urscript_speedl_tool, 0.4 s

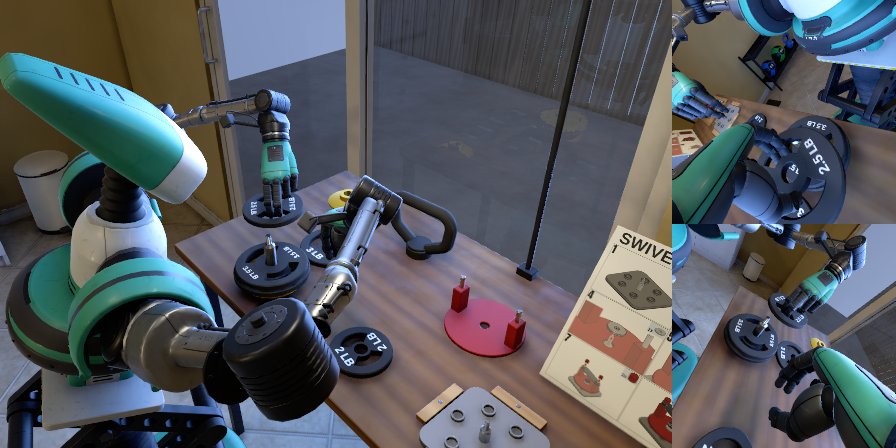R -13 620 793, -3 100 5, -38 -6 92, 24, tips 15 27 124, 23 66 125, 6 67 125, -10 40 66, -21 39 59. L -152 644 1023, 1 100 1, -10 -1 99, 43, tips 15 -18 124, 25 -77 125, 6 -75 125, -10 -42 56, -22 -42 51. Base. Camera 803, -1 56 83, 100 3 0

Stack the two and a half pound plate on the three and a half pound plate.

speedl(in_tool([0.000, 0.000, 0.000, 0.00, 0.00, 0.00]), a=5) # right
rq_move(191) # right
set_thumb([0.000, 0.000, 0.000]) # right
set_index([0.000, 0.000, 0.000]) # right
set_middle([0.000, 0.000, 0.000]) # right
set_ring([0.000, 0.000, 0.000]) # right
set_little([0.000, 0.000, 0.000]) # right
speedl(in_tool([0.027, -0.146, 0.003, 0.00, 0.01, 0.37]), a=5) # left
rq_move(179) # left
set_thumb([0.000, 0.000, 0.000]) # left
set_index([0.000, 0.000, 0.000]) # left
set_middle([0.000, 0.000, 0.000]) # left
set_ring([0.000, 0.000, 0.000]) # left
set_little([0.000, 0.000, 0.000]) # left
set_base([0.000, 0.000, 0.000])
